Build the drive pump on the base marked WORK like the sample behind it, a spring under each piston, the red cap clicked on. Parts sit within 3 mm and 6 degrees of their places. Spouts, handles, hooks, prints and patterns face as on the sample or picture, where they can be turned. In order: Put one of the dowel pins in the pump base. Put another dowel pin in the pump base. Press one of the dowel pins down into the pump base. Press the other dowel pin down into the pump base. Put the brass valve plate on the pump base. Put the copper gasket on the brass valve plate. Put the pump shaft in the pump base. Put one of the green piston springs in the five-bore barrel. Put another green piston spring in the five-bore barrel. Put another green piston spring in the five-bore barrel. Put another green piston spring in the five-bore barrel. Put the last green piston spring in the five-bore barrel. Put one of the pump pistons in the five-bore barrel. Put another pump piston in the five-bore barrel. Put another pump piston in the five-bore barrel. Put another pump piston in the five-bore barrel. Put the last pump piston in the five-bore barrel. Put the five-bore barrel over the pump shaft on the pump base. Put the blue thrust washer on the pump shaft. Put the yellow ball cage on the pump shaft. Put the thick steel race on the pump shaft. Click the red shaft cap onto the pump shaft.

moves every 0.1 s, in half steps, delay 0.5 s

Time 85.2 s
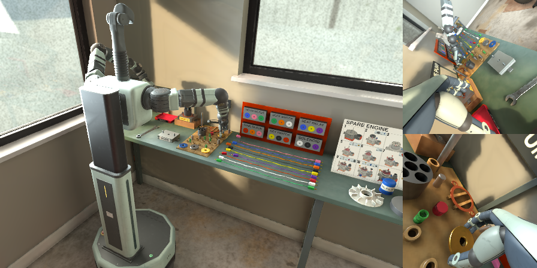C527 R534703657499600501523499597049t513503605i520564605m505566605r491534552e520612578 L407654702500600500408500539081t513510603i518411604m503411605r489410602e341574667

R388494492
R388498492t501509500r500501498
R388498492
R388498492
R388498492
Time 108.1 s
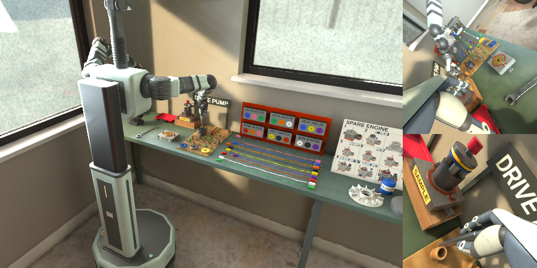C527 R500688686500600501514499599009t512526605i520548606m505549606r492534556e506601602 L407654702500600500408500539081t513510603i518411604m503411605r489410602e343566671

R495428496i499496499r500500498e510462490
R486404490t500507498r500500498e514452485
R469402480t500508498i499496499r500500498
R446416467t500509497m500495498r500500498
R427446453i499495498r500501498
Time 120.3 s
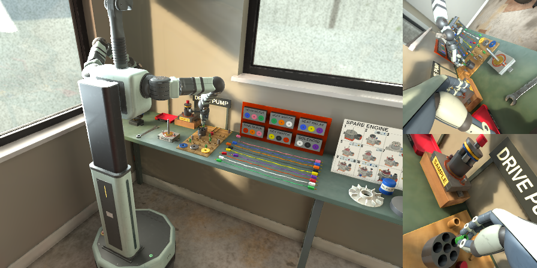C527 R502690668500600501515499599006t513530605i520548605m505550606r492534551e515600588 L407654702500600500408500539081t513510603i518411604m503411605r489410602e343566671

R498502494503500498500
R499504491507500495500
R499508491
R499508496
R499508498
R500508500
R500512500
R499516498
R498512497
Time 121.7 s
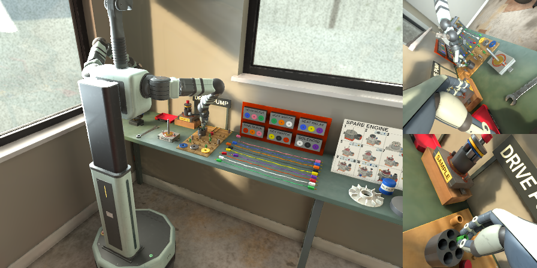C527 R502694667502600504515496599006t513530605i520548605m505550606r492534551e515603588 L407654702500600500408500539081t513510603i518411604m503411605r489410602e343566671

Rt500499500i500501500m500501500
hold
Rt500499500i500501500m500501500
Rt500499500i500502500m500501500
Rt500497500i500503500m500503500
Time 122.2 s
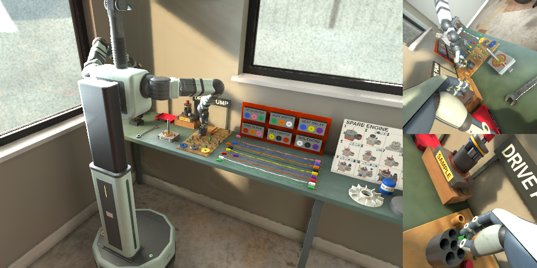C527 R502695667502600505515495599007t513530605i520548606m505550605r492534551e515603588 L407654702500600500408500539081t513510603i518411604m503411605r489410602e343566671

Rt500494500i500507500m500506500r500500501
Rr500500503
Rm500502500
Rr500500503
hold
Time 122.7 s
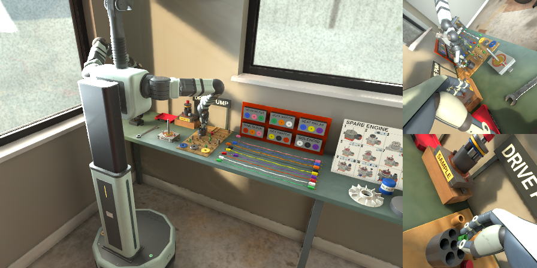C527 R502695667502600505515495599010t513528605i520550606m505552606r492534551e515603588 L407654702500600500408500539081t513510603i518411604m503411605r489410602e343566671

R499496496
R504480488
R510466476
R519468450498500501500
R528482427497500502500
R534498416497500502500e524498425
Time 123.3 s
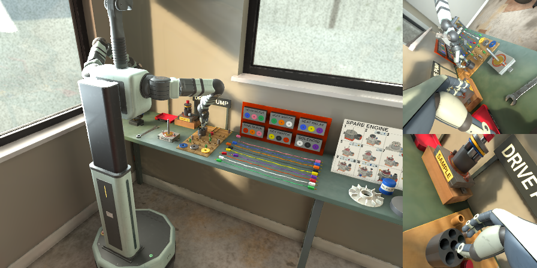C527 R502695667502600505515495599021t513522605i520556606m505556606r492534555e515603588 L407654702500600500408500539081t513510603i518411604m503411605r489410602e343566671

R534508419497500502500
R531514425
R525518437498500501500
R517524454498500501500
R510528469
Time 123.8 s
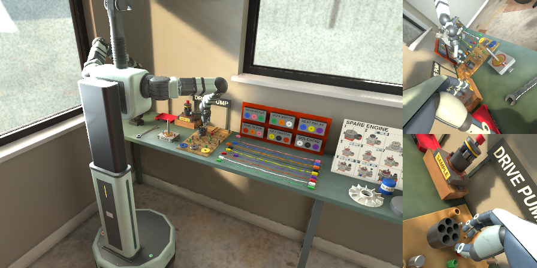C527 R506690658501600503515496599021t513522605i520556606m505556606r492534555e519598578 L407654702500600500408500539081t513510603i518411604m503411605r489410602e343566671

R504520485
hold
hold
hold
hold
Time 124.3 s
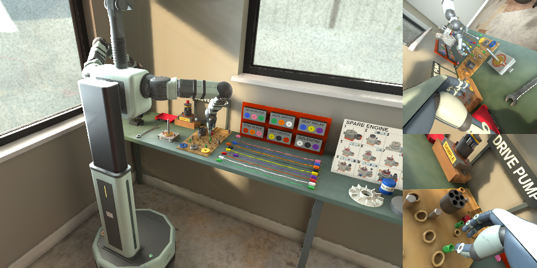C527 R513694641500600502515498599021t513522605i520556606m505556606r492534555e523599563 L407654702500600500408500539081t513510603i518411604m503411605r489410602e343566671

hold
R498498501
hold
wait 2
R498510497
R498520497
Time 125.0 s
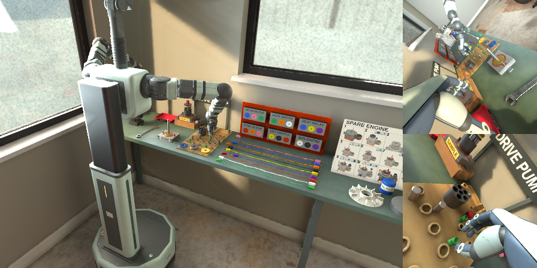C527 R514696639500600501515499599021t513522605i520556606m505556606r492534555e523601562 L407654702500600500408500539081t513510603i518411604m503411605r489410602e343566671

R499524498
R498520501
R497518499
R498512497501498502500
R501506497
R501502497500500500500
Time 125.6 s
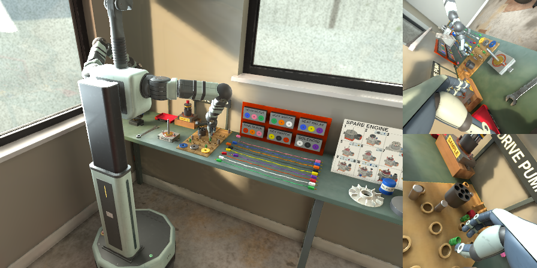C527 R514699639500600501515499599021t513522605i520556606m505556606r492534555e523602564 L407654702500600500408500539081t513510603i518411604m503411605r489410602e343566671

hold
R497498499
Rt500504500i500497500m500497500
Rt500507500i500494500m500494500
Rt500507500i500494500
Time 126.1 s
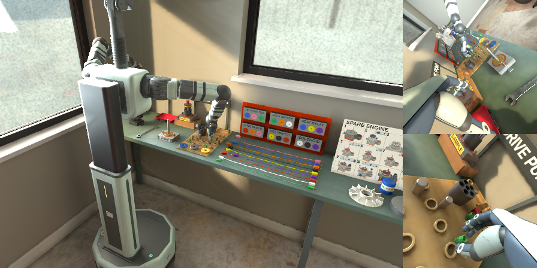C527 R514703639499600502514499599021t513522605i520556606m505556606r492534555e522604565 L407654702500600500408500539081t513510603i518411604m503411605r489410602e343566671

Rt500507499i499493499m500494499
Rt500507499i499493499m500494499
Rt500501500i500494500m500499500
Rt500505498i500499499m500499499r500500499
Rr500500498
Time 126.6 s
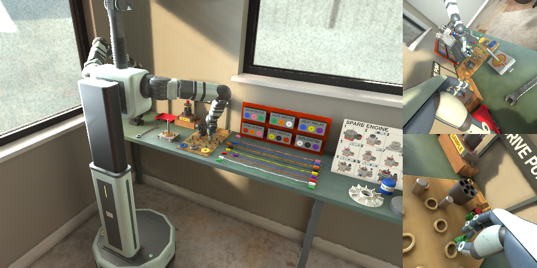C527 R514703639500600501514499599013t513527605i520552606m505552606r492534555e522604566 L407654702500600500408500539081t513510603i518411604m503411605r489410602e343566671

R499494498i499501499m500498499
R495474503i499499500r500500498
R490454514
R476442539
R458444563e493482546
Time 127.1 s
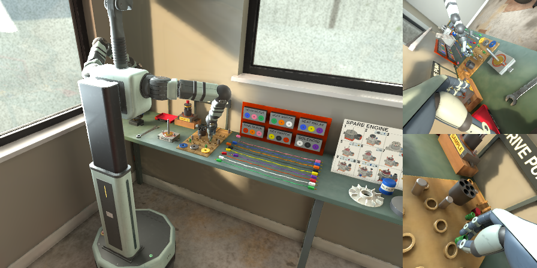C527 R514703639500600501514499599007t513529605i520548606m505550606r492534555e522604566 L407654702500600500408500539081t513510603i518411604m503411605r489410602e343566671

R448454580e488486567
R447464582e480492577
R450474578
R456486567
R468508546
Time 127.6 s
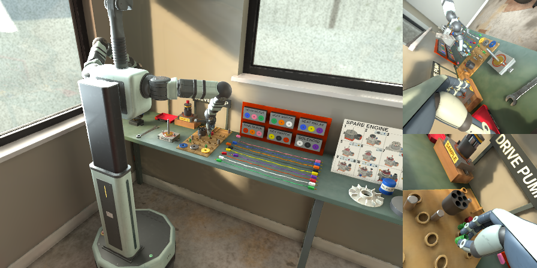C527 R511694645499600502514498599007t513530604i520549606m505550606r492534553e522600566 L407654702500600500408500539081t513510603i518411604m503411605r489410602e343566671

R481520525
R491518508
hold
hold
R499498498
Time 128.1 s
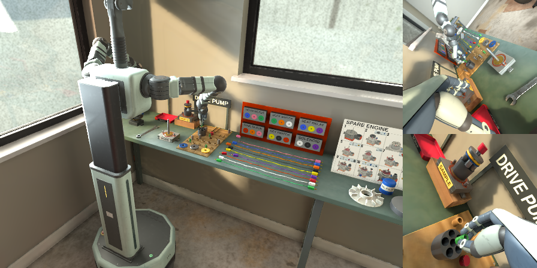C527 R498687664499600501514499599007t513530604i520549606m505550606r492534553e517598584 L407654702500600500408500539081t513510603i518411604m503411605r489410602e343566671

R499498498503500501500
R499500496509500499500
R499506491517500496500
R497508492
R499508496506500498500
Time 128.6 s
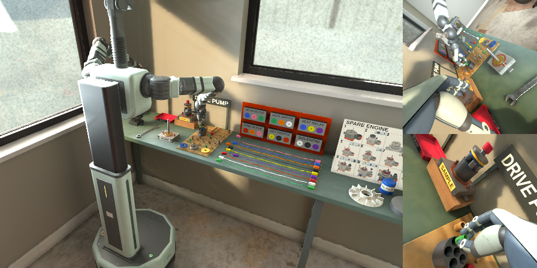C527 R497690667499600501514499599007t513530604i520549606m505550606r492534553e515600589 L407654702500600500408500539081t513510603i518411604m503411605r489410602e343566671

R500506500
R499508498
R497512499
R499514498
R501510497
